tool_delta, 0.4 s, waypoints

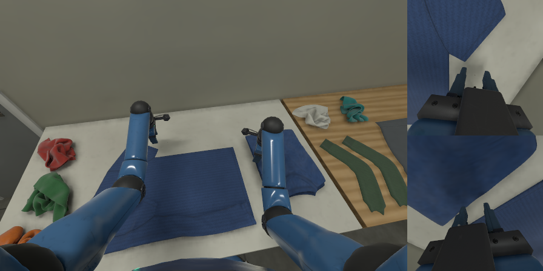R 250 722 441, 0 100 5, -36 5 -93, 40. L -248 723 551, 1 99 14, -16 -14 98, 40. Base. Head 0 52. Camera 1624, 0 79 61, 100 0 0

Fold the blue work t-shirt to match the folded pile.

R400475498496501452500 L601526495513498549500 B500500500
